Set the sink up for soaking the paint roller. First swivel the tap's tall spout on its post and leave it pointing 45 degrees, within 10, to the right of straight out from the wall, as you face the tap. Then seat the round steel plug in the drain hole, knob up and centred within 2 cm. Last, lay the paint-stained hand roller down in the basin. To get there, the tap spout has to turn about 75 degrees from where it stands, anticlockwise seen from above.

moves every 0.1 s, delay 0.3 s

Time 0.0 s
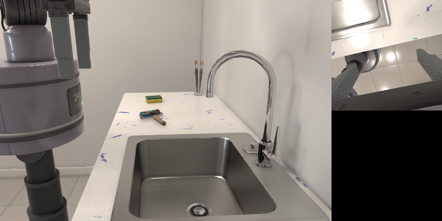C517 R455516375500600500505500400110e415406430

hold
R500502500
R500506500e500506500
R500512500e500512501
R500517500e500518501
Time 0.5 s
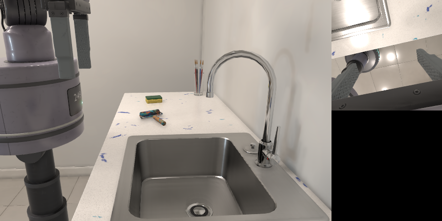C517 R455516375500600500505500400110e415406430

R500521500e500521500
R500526500e501523499
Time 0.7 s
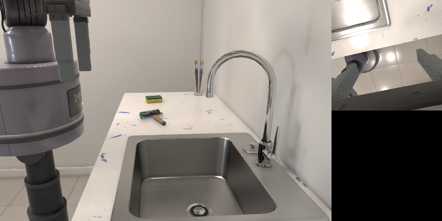C517 R455518375500600500505500400110e415407430

R500525500e501522499
R500521500e500520500
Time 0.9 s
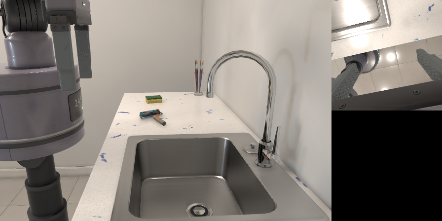C517 R455522375500600500505500400110e415411430

R500520500e500520500
R500520500e500520500
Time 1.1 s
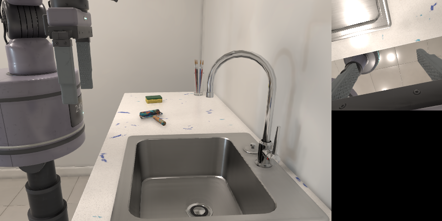C517 R455528375500600500505500400110e415416430

R500521500e500520500
R500519500e500520500
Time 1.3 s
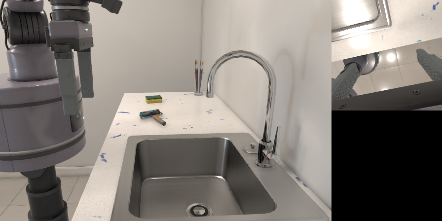C517 R455532375500600500505500400110e415421429

R500519500e500520500
R500520500e500520500
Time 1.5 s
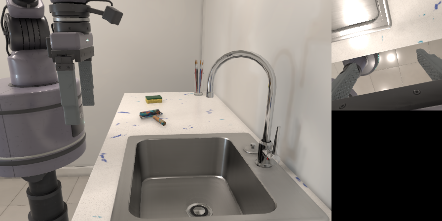C517 R455537375500600500505500400110e415425429

R500520500e500520500
R500519500e500520500
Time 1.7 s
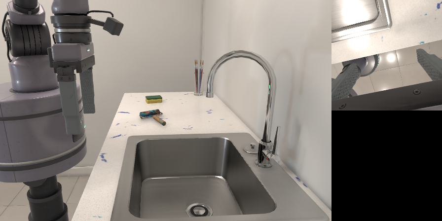C517 R455542375500600500505500400110e415430429

R500519500e500520500
R500520500e500520500
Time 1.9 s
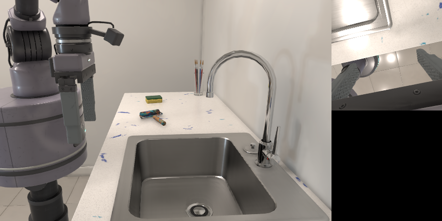C517 R455546375500600500505500400110e415434429

R500520500e500520500
R500519500e500520500
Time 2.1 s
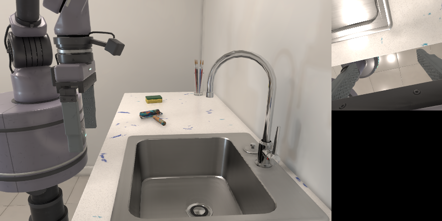C517 R455551375500600500505500400110e415439429

R500515500e499519502
R500510500e498514502
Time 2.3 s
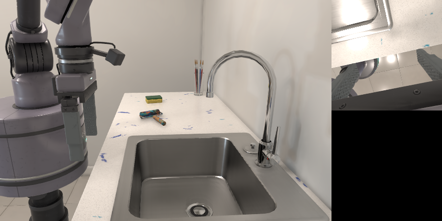C517 R455555375500600500505500400110e415443429

hold
hold
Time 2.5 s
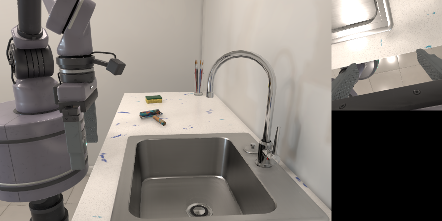C517 R455559375500600500505500400110e415448429

hold
hold
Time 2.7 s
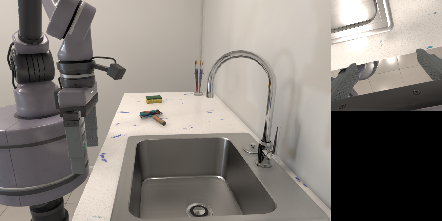C517 R455561375500600500505500400110e415451430

hold
R506499508500501499460
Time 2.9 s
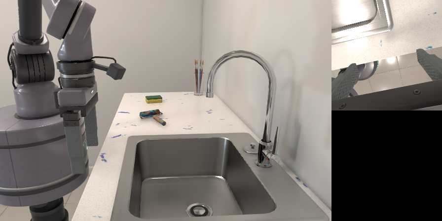C517 R455561375500600500505500400110e415451430

R513498518500502497460
R522497530499503495460
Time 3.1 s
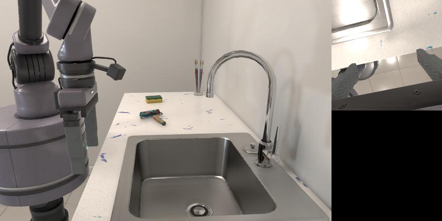C517 R455561375500600500505500400110e415451430

R528495538499503493500
R531494543500503492500
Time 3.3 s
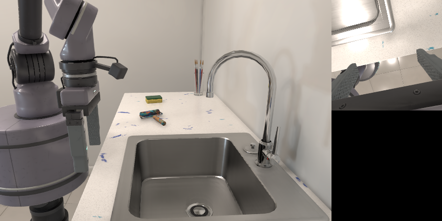C517 R456561376501600500505500400110e415451431

R532494544501504491461
R532495545501504491500
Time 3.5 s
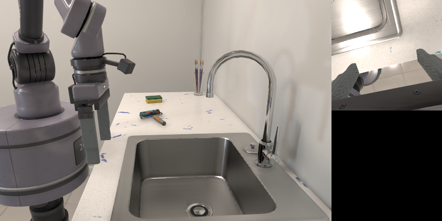C517 R462560384505600498502498400105e415449435

R532495545500504491500
R533494545500504491500
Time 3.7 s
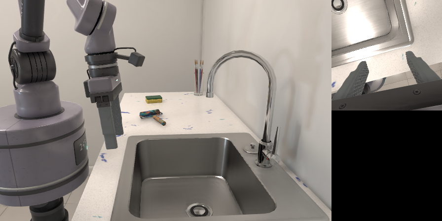C517 R469558394511599497499497400061e414446440

R533493545501504491500
R533494545501504492500
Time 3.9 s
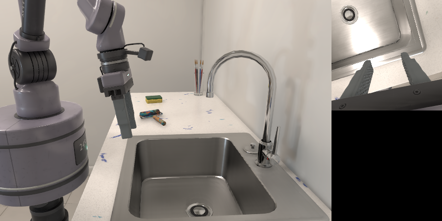C517 R476557404517598496496497400055e414445445

R533494545500504491500
R533494546500504491500
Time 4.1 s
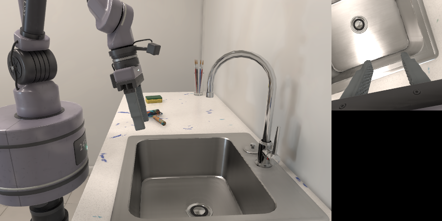C517 R483556413523597495492497400055e413443450

R532493546500504491500
R533493545500504491500
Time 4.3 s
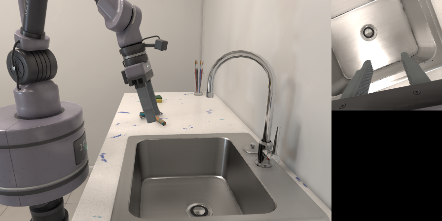C517 R491555423528596494488497401055e413443454

R533493545501503491500
R534493544501503491500
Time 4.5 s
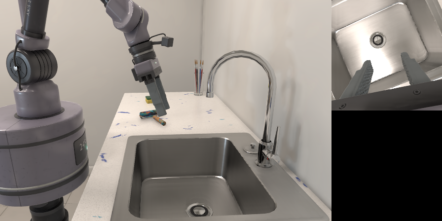C517 R498553433534594492485497401055e413442458

R534494542500504492500
R535495536500503493500
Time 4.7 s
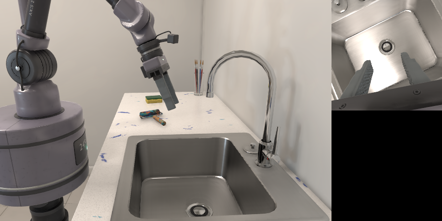C517 R505552442539592490481497402055e415442461

R537496528500502493500
R537497516500501495500
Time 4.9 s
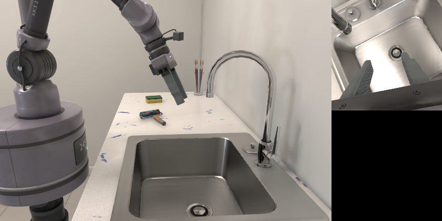C517 R510551449543590489479498402055e417443464

R535498507501501497500
R530499500
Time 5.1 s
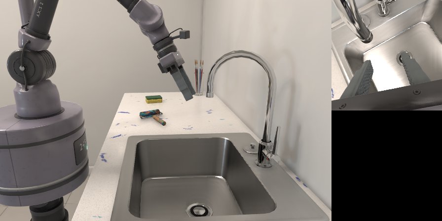C517 R518549458547587487476498403055e420444467

R523499497
R513499497
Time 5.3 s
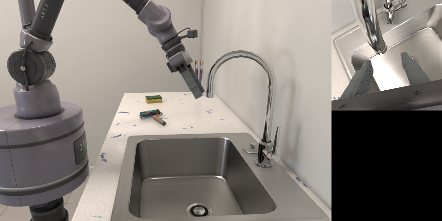C517 R528549462550586486475499403055e425446469

hold
hold
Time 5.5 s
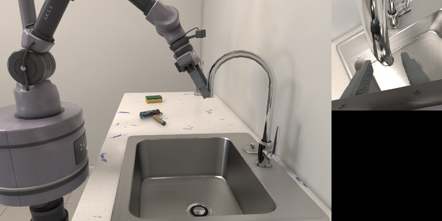C517 R534549462550585487474500403055e430449469

R500500500500500499465
hold
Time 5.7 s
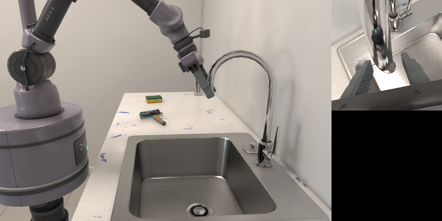C517 R536548461550585487474500403055e432450469

hold
hold
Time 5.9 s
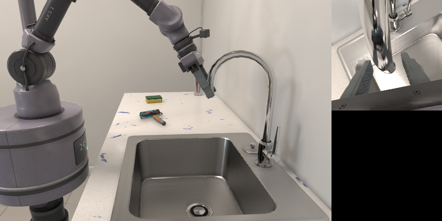C517 R536548461551585487475500403055e432450468

hold
hold
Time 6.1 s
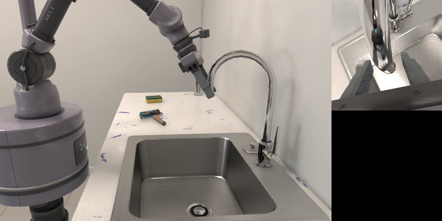C517 R536548461551585487475500403055e432450469

hold
hold
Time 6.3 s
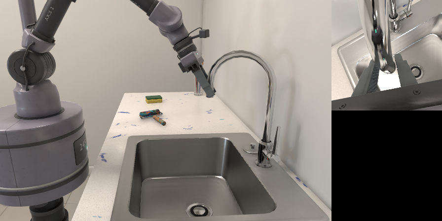C517 R536548461551585487475500403023e432450469

R496500490500497500500
R492500480500495500500
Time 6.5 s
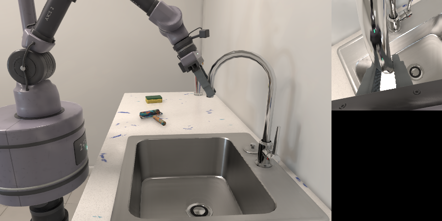C517 R536548461551585487475500403023e432450469

R491500470500494500500
R491500464500492500500
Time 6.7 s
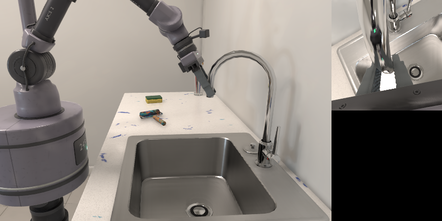C517 R536548461551585487475500403023e432450469

R494500461500492500500
R497500459500492500500
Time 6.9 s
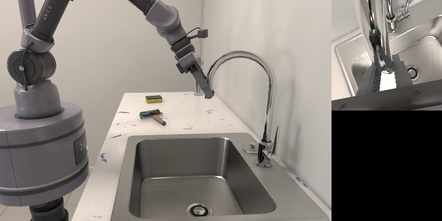C517 R533548456552585489480500402023e431449466

R501500460500492500500
R504500461500491500500
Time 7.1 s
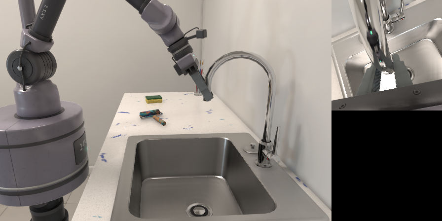C517 R531548448553585493487500401023e429448463

R507500461500491501507
R510500462500492501506
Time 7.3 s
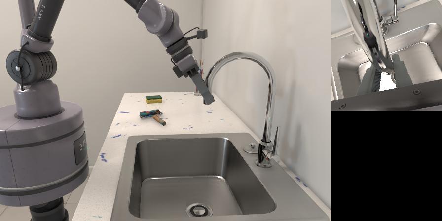C517 R531548439553584496493500400023e429449459

R514501463500492500500
R518501465500492500500
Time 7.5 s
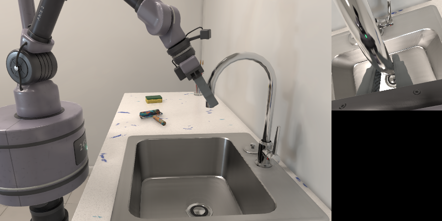C517 R532548432554584499498500400023e430450454

R521501467500492500500
R523501470500492499500
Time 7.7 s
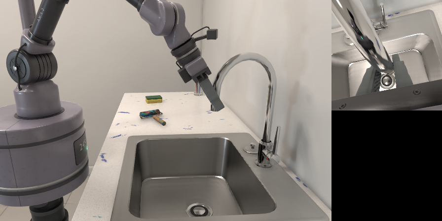C517 R534548424553585503505500400023e433453449

R521501476500494500500
R517501483500496500527
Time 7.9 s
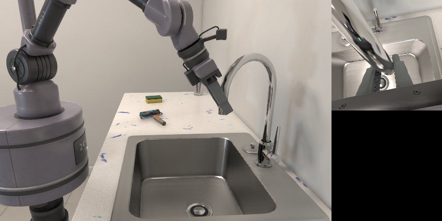C517 R537548416552585506512500401023e437457443

R509501491
hold
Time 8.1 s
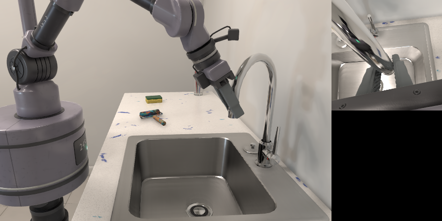C517 R543548408552585511520500402023e441463438

hold
hold
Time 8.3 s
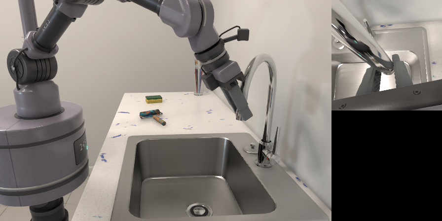C517 R547548405552585512523500403023e444468435

R500500500500500500500
hold
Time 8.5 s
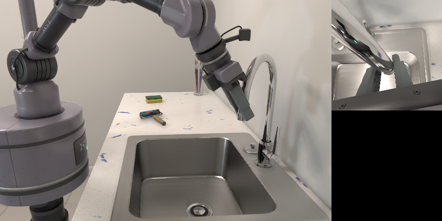C517 R547548404552585512523500403033e445469434

hold
R492505498
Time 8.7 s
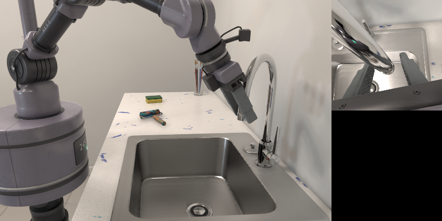C517 R547549404552585512523500403050e445469434

R483512497
R477520503500501500500
R478527512500503499500
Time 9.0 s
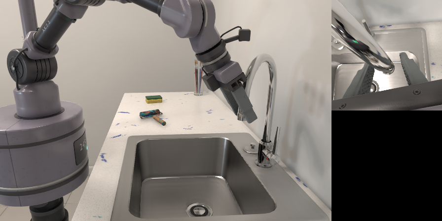C517 R547549404552585512523500403050e445469434

R492528527500505499500
R508525540501506500500
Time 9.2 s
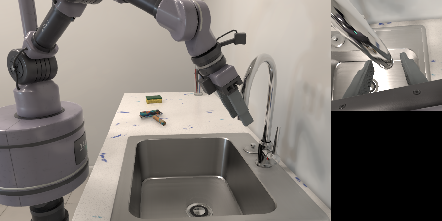C517 R543551404552585512523500403050e443467434

R518522545501507499500
R521521545500507499500
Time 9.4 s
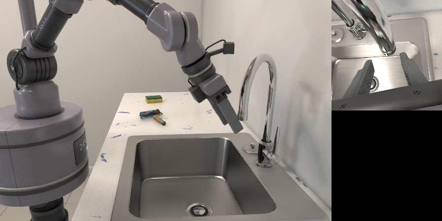C517 R538557406553584511521499402050e441464435

R523521544500507499500
R526521543500506498486
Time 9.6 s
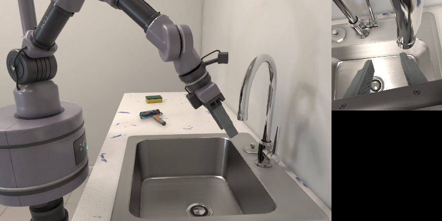C517 R540563415554584509516500401050e443464439

R528520542500506498500
R529519541500506498500
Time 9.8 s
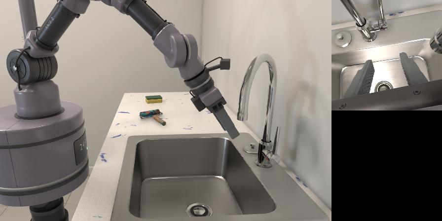C517 R544567424555584506511500401050e446465444

R530519541500506498500
R532518541500506498500
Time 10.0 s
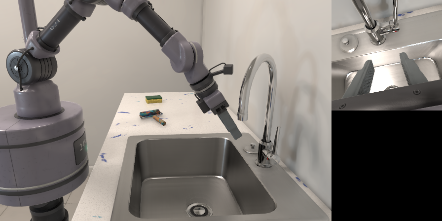C517 R550572434556583503506500400050e451468449

R532517539500506498500
R529516536500505498500
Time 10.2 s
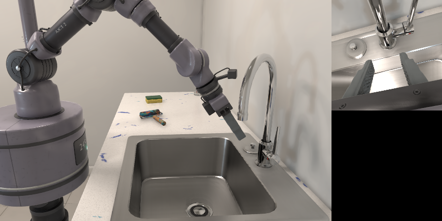C517 R556577443557582500501500400050e455472454

R523513527500504498500
R516508518500503499500
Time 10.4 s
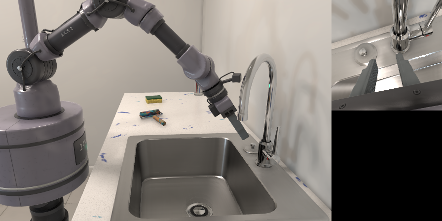C517 R563581452557582498496500400036e460478460

R508504509
hold
